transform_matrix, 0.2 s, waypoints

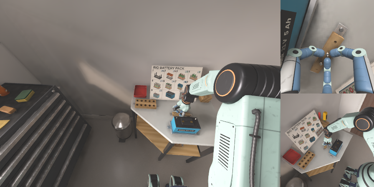R 485 -70 22, 0 1 -100, 100 -1 0, 15, tips 0 -16 132, 13 8 133, -13 8 132. Base. Camera 54 215 682, 69 5 -72, 7 -100 0
matrix: 0.008 1.000 0.001 0.485 1.000 -0.008 0.007 -0.070 0.007 0.001 -1.000 0.022; gripper: 0.015; thumb: 0.000 -0.016 0.132; index: 0.013 0.008 0.133; middle: -0.013 0.008 0.132
base: 0.000 0.000 0.000

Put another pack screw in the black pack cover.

matrix: 0.008 1.000 0.002 0.485 1.000 -0.008 0.007 -0.070 0.007 0.002 -1.000 0.016; index: 0.013 0.007 0.133
